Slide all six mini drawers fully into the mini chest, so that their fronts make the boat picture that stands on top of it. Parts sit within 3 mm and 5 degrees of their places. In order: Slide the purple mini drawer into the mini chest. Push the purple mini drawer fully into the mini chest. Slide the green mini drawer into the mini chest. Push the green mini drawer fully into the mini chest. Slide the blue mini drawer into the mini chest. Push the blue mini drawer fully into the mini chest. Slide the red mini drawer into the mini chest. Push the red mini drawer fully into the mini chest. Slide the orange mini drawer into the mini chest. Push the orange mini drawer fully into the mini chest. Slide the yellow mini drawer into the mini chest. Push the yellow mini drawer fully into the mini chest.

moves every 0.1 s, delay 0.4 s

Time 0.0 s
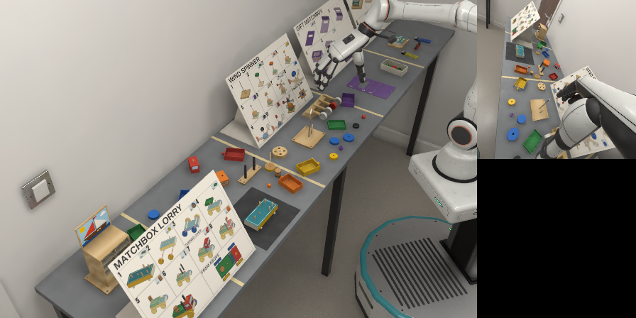C541 R589764652501600499403501474136t521485675i530648677m506649678r482650673l460647646e689683592

hold
Ri499500500m500498500
Ri497500500m500473498r500485502l500497502
Ri494500500m501437479r501441491l502469509
Ri493500499m502423446r502416458l509424494
Rm503444439r503429424l511413454
Rm502477456r501467433l506445432
Rm501495483r501494465l502484452
Rm500498491r501500492l499503479
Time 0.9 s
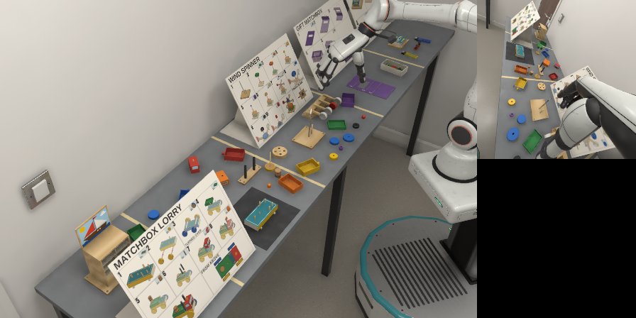C541 R589764652501600499403501474118t521485675i525648677m506601667r483608670l461627654e689683592

Rm500500494r501501498l501502495
R500498500m500500495l501501496
R500492500l501500498e500492500
R500485499l500500498e500484500
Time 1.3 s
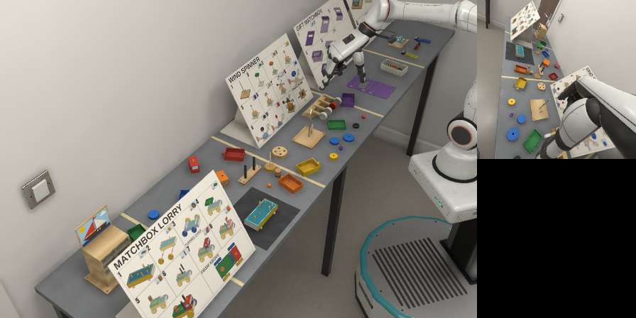C541 R589764652501600500403500474097t521484675i522643678m509562611r485557596l469554590e689683592

R500478499e500479500
R501474500e501479499
R501474500e501479499
R500477500e500479500
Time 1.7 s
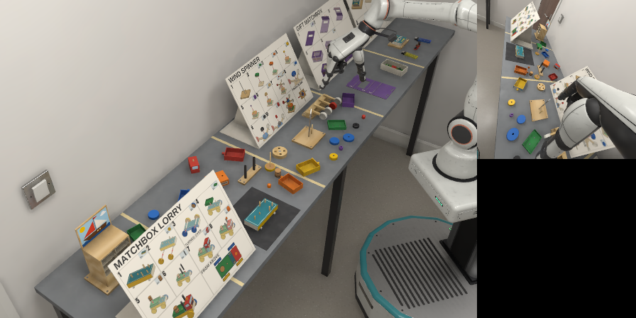C541 R589762652501600499403501474097t521484675i522643678m509562606r486557594l470555586e689682592

R500479499l501500500e500479500
R500480499e500480500
R500480499e500480500
R500479500e500480500
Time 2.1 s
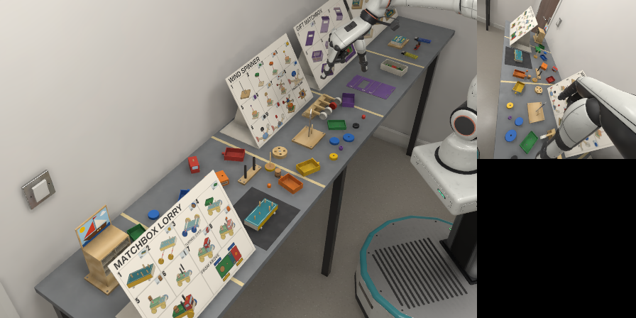C541 R589751652501600500403501474097t521484675i522643678m509562606r486557594l469556585e689673592

R500480500e500480500
R500480500e500480500
R501483499e500480500
R501489499e499482501
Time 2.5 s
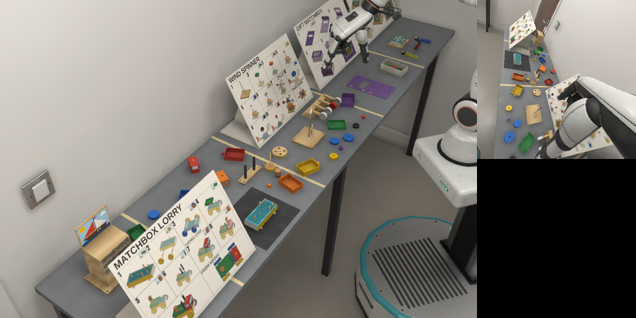C541 R589742652501600499403501474097t521484675i522643678m509562606r486557594l470556585e689664592

R500496500
hold
hold
hold
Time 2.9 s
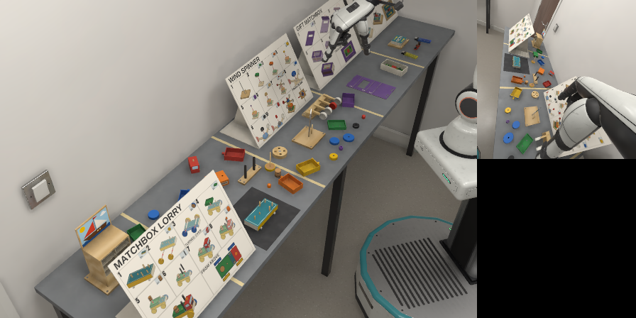C541 R589734652501600499403501474097t521484675i522643678m509562606r486557594l470556585e689655592

hold
R500500499502502499500t500504501i499497500
R499501498504504498500t500510501i499492500
R498502497505506497500t500514501i500492500
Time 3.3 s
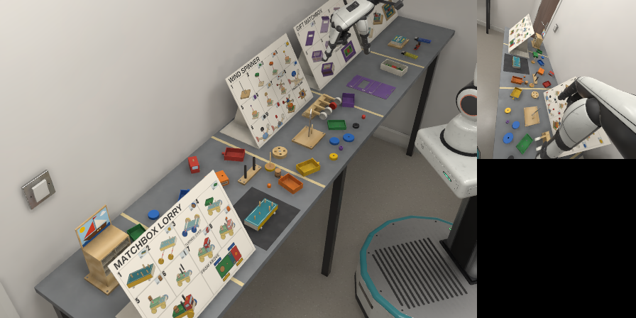C541 R589734652501600499403501474097t521484675i522643678m509562606r486557594l470556585e689653592

R498503497507509496500t500513500i500493498
R498504497508509496500t500512500i500492499
R498504498508509497500t500513500i500489500
R499505498508509497500t500513500i500487500
R499506499508508498500t500512500i500488500
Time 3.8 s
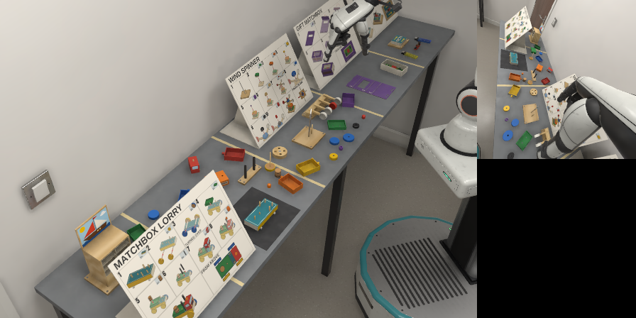C541 R589735652504600504402505480082t522494677i521634679m509562606r486557594l470556585e691653590

R500507499508508499500t500511500i500488500
R500508499508508499500t500510500i500495500
R500508500508507500500t500503500i500495500
R500510501507506501500t500502500i500497500
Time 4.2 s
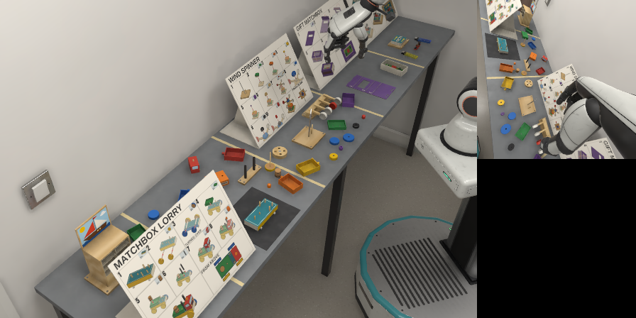C541 R588737652511598514401512495060t522510677i521622678m509562606r486557594l470556585e695653588

R501511501507506501500t500499500i500499500
R502511502507506501500t500508499i501492499m500500498r500500498l500500498
R502511503506506502500t500502500i500499500m501500500r500500499l500500499
R503513505506506503500t500506500i500494500m500500499r500500499
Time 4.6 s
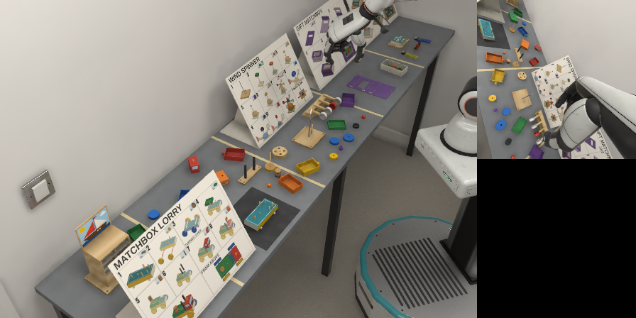C541 R588741652515596524401513509043t522522677i521612678m509562606r486557594l470556585e698654587

R504515507506505503500t500498500i500503500m500500501r500500501l500500501
R505517508505505504500t500499500i500502500
R507521513505504505500
R508524518504504506500l501500500
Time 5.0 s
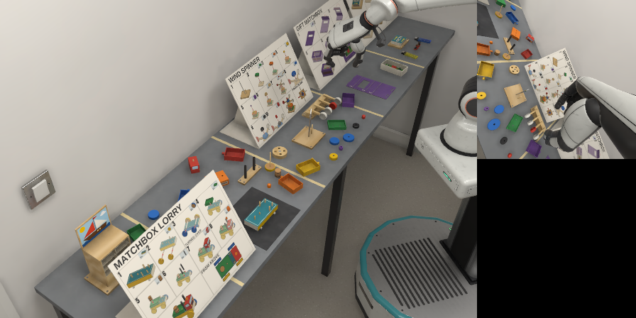C541 R589746654515594532402509519036t522526676i522606678m509562604r486557593l470556584e701654586

R508527522502503507500
R508529526501502507500
R506529528500501507500
R505528528499501507500
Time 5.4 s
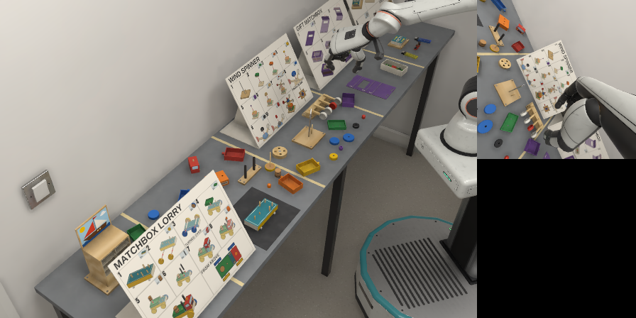C541 R590754659512592537404501527038t522525676i522608678m509562605r486557594l469556585e701654586

R505521522499501505500
R504513516500500503500
R504507513501500503500
R504507512500500503500
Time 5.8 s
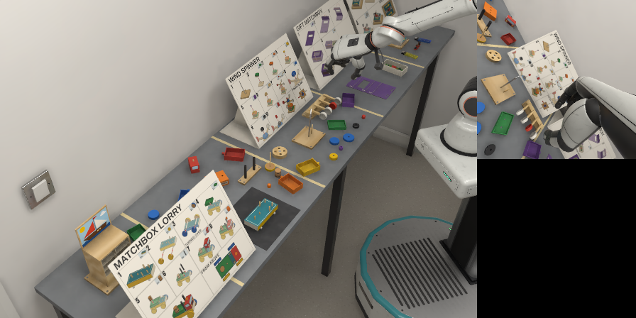C541 R592766669504593537405491531039t522525676i522608678m509562605r486557594l470556584e694653589

R503509511500500502500
R502511512500500502500
R503518520499500505500
R505527528497500507500
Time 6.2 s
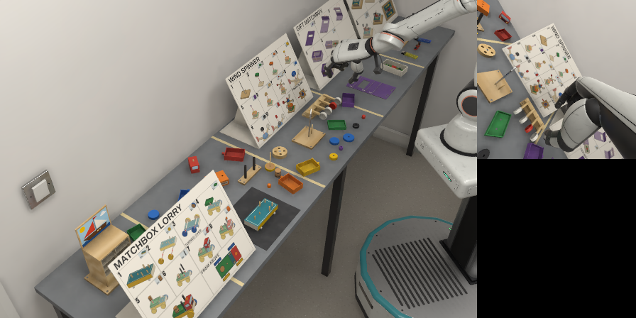C541 R592774676498593536406486531039t522525676i522608678m509562605r486557594l470556584e687653594

R507532533495499507500
R508531534495498508500
R509527531494497508500
R510522529493497507500
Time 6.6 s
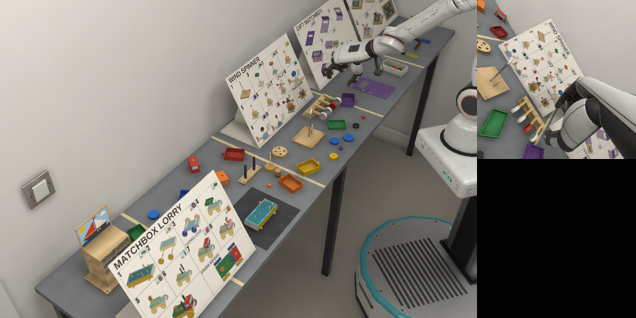C541 R593780682494594534407482531039t522525676i522608678m509562605r486557594l470556584e682653600

R510515525492497505500
R510512521492496504500
R510509519492496503500
R510507518491496502500
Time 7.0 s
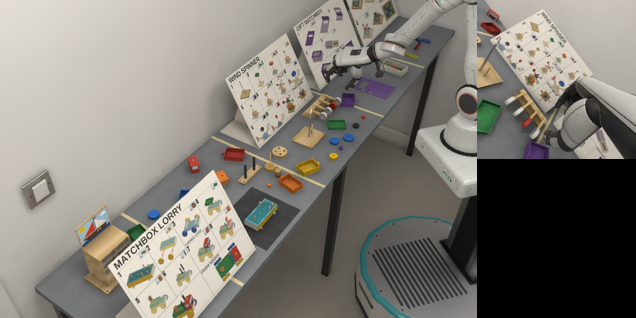C541 R595793696483595525408475530039t522525676i522608678m509562605r486557594l470556584e672659620

R510504518491496501500
R510504517491496501500
R510503516491496500500
R510502516491496499500
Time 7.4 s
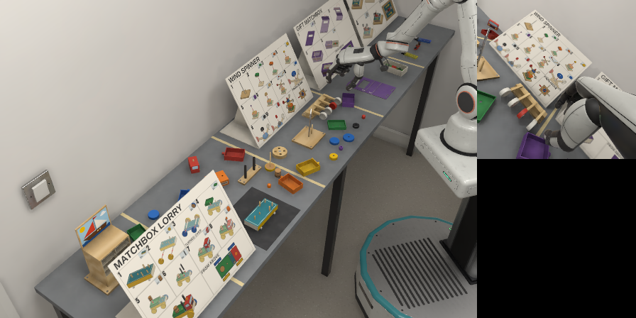C541 R598799705476596511408474528039t522525676i522608678m509562605r486557594l470556584e671665635

R510501516491496498500
R510501515491496498500
R511501515490496497500
R511501514490496496500
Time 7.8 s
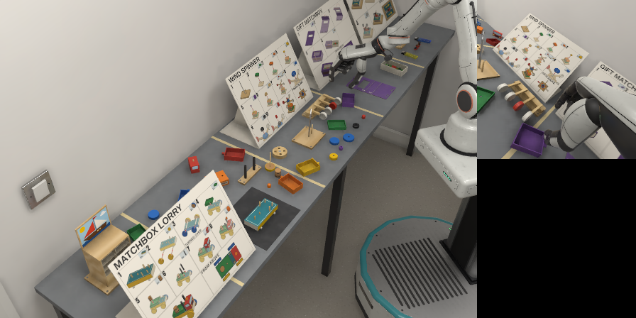C541 R602802712475597496406477525039t522525676i522608678m509562605r486557594l470556584e672672645

R510501513491497496500
R509501511492497496500
R508500510493497496500
R506500508494498496500
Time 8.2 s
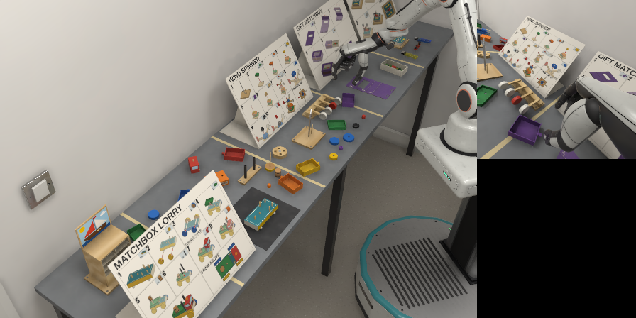C541 R607802719480596480404484522039t522525676i522608678m509562605r486557594l470556584e673679654

R505500506495499496500
R504499504497499497500
R503499503498499498500
R502499502498499499500
